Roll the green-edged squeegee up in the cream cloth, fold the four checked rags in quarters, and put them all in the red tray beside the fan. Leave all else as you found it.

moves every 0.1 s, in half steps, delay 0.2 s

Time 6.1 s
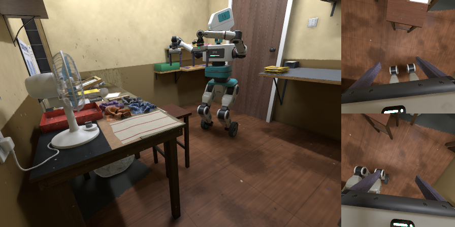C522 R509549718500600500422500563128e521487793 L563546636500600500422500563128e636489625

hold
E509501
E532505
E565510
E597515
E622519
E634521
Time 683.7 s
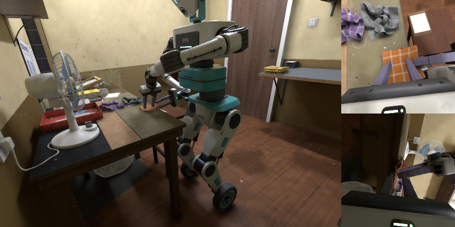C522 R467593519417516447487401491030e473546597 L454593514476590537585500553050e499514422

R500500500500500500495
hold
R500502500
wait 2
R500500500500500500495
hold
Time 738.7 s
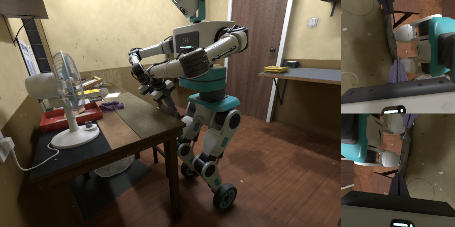C522 R476588507542588520426547451002e433511565 L498588472537588530575453546002e517514392

R469506480501500503500 L467506479496500499500
R467506479503498503500 L469506480
R465506478504498501500 L467504479499502497500
R464504476503500499500 L464504476500502496500
R464502478503500497500 L462504477501500496500e486494514
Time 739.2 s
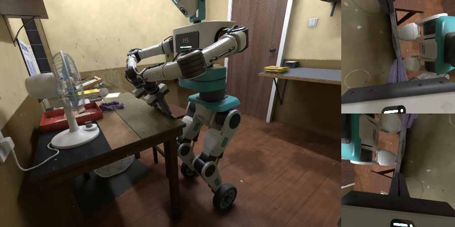C522 R468590502542588523426548452002e432512559 L490590467539588528574452547002e515515394

R464502478503500497500 L464502478501500496500
R462502475503500499500 L462502475500500496500
R464504476503500499500e498498465 L464504476500500496500
R464504478503500499500e499496463 L464504476501500498500
R462502477503500499500 L462502477501500498500
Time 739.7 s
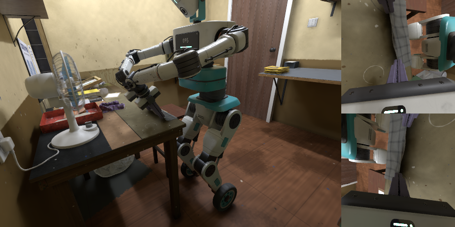C522 R458591495544586525428551453002e431513551 L480591460543586528573449546002e511515399

R462500475503500499500 L462500477
R464502478 L464502478501500498500
R464502476 L462502475501500498500
R464502478503498499500 L464502478
R470502482 L472502483
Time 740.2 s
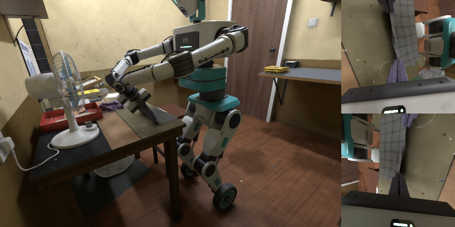C522 R448592489546584528429553455002e431513541 L470592454545584529571446545002e507516406

R482500487 L482502487498500499500
hold
R496500499 L496500499
hold
L500500500
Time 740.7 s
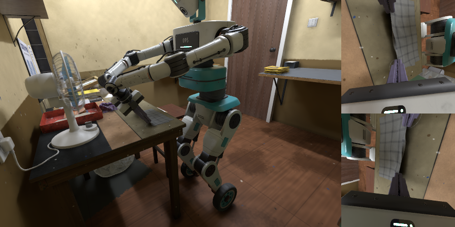C522 R441592485546584529429554455002e433514533 L463592450546584529571445545002e503516413

R502500501 L500500500501500498500
hold
hold
hold
hold
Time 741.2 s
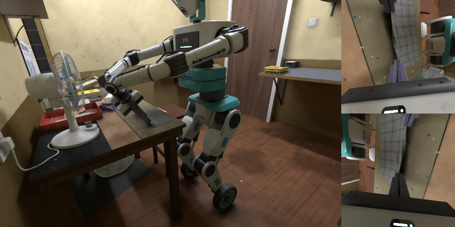C522 R441592485546584529429554455002e433514534 L463592449547584529570445545002e503516414

L500500500500500500512
hold
hold
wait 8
L497500497
L491498495
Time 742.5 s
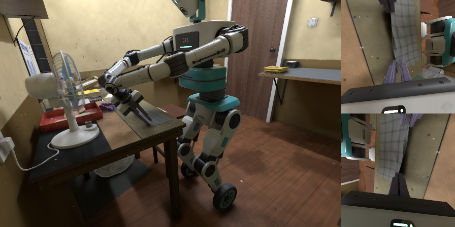C522 R441592485546584529429554455002e433514534 L463592449547584529570445545014e503516414

L488496493499500502500
L485494490498500506500
L483494487495500509500
L483490487491500512500
L486484491490500515500
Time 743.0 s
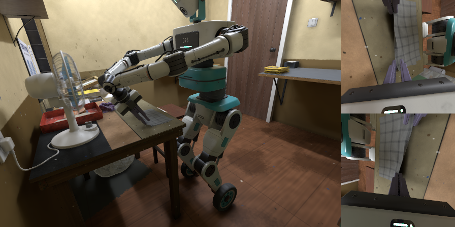C522 R441592485546584529429554455002e433514534 L460591448544585528572447546014e502516415

L490478492489500517500e516466457
L494474493488500519500
L498476495489500517500
L499482497492500514500
L501490498495500509500
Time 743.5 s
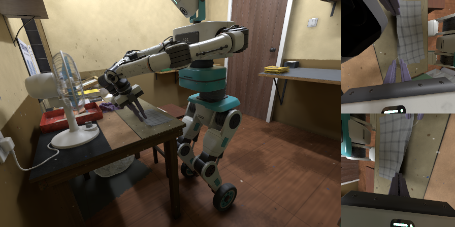C522 R441592485546584529429554455002e433514534 L457586445530593519579464550014e505508406

hold
hold
L500500500
hold
L507500505499500502497
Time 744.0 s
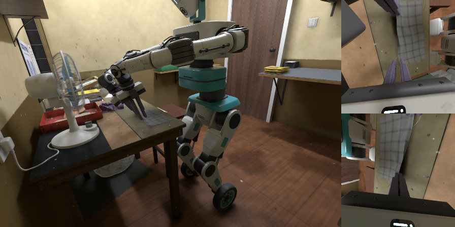C522 R441592485546584529429554455002e433514534 L457584445525596516581471551014e507505402

L522498510496500505500
L540496517492500510500
L556496528491500514500
L563496530492500516500e529478464
L563496530492500514497e520476475
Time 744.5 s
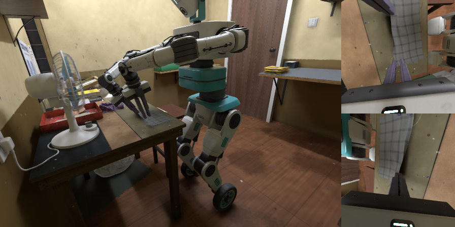C522 R441592485546584529429554455002e433514534 L464583448519597511582478553012e510504398

L561502532494502511500
L553508529495502509497
L550510525495500507500
L548512525496500505500
L550512525496500505500
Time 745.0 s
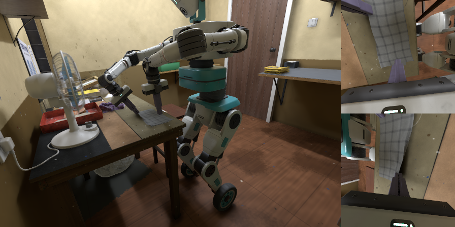C522 R441592485546584529429554455002e433514534 L480584456507600504584492553000e515500391

L550512525495500507500
L543512523496500505500
L532508518497500503500
L520504510
L507502503
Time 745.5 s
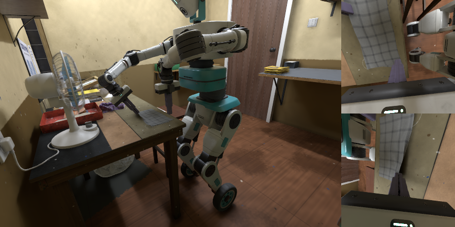C522 R441592485546584529429554455002e433514534 L492587462501600500584499554000e514501392

hold
hold
hold
L499508502
L499518502
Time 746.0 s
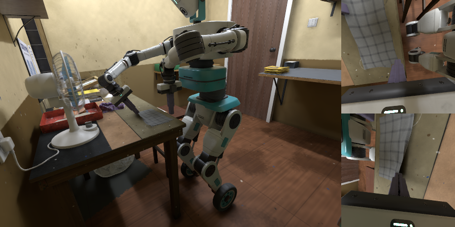C522 R441592485546584529429554455002e433514534 L494587463501600500584500554000e513501393

L499522502e497506503
L500522500
L499520502
L501520503
hold
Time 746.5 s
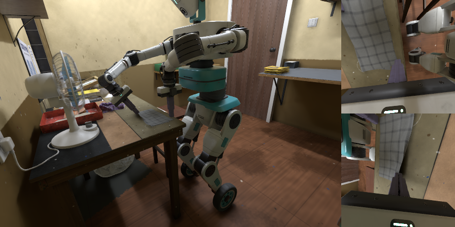C522 R441592485546584529429554455002e433514534 L494592463501600500584500554000e513503394

L500504500
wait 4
L500502500
L500504500
L500506500
hold
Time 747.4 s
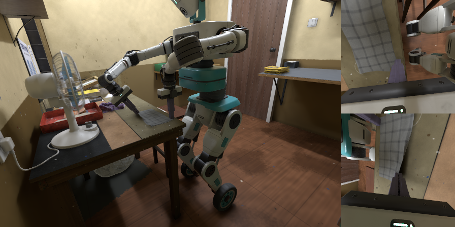C522 R441592485546584529429554455002e433514534 L494595464501600500584500554000e513505394

L500506500
L499506497500502500500
L496504494
L493504489500504500500
L494504487500506500500
L494504487500506500500
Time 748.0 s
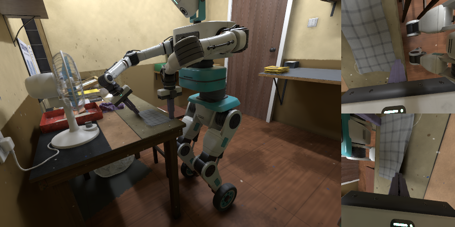C522 R441592485546584529429554455002e433514534 L494595463501600500585500553000e513505394

L493504485500506500500
L493504485500506500500
L495504485498506499500
L494504487498506499500
L494504487500506500500
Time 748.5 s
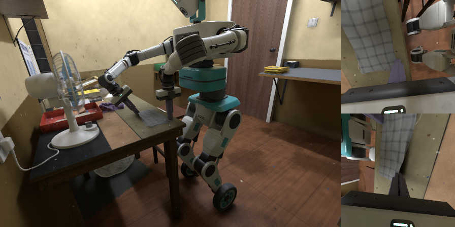C522 R441592485546584529429554455002e433514534 L492595460500600500588500548000e515504392

L496504488500506500500
L497504490
hold
L500504496
hold
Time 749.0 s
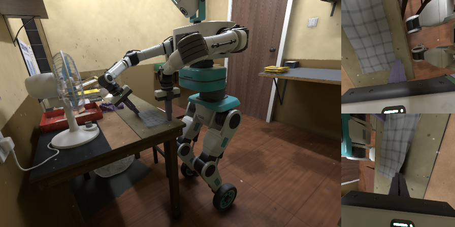C522 R441592485546584529429554455002e433514534 L490595458500600500590500543000e516504391

hold
hold
R500500500501500498512
hold
hold
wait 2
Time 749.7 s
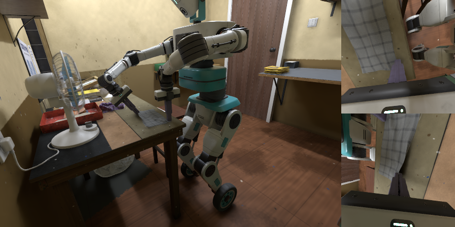C522 R441592485547584529430555455002e433514533 L490595457500600500590500543000e516503391

hold
hold
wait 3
R498500499 L500504500
R496500499 L501504503
R495500496 L502502505500498500500
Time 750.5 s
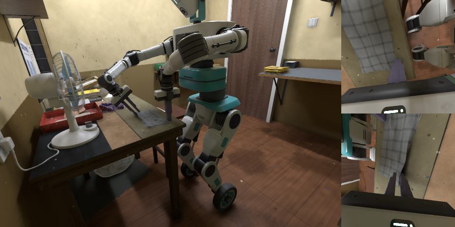C522 R441592485547584529430555455014e433514533 L490595457500600500590500543000e516503391

R493498495 L503500508500496500500
R491498495499500502500 L505498510500494500500
R489496494499500504500 L503494508
R488494491496500505500 L502488505500498500500
R483494487495500509500e498484506 L501482503
